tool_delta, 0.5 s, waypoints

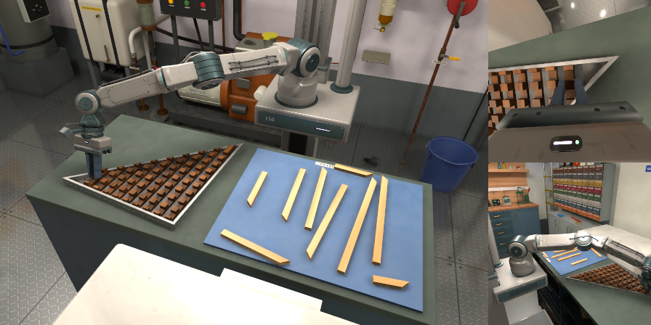R -465 754 864, -6 92 -39, -89 13 44, 18. Base. Camera 791, 0 63 77, 100 0 0

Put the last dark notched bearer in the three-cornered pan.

R500501506486500494482 B500500500
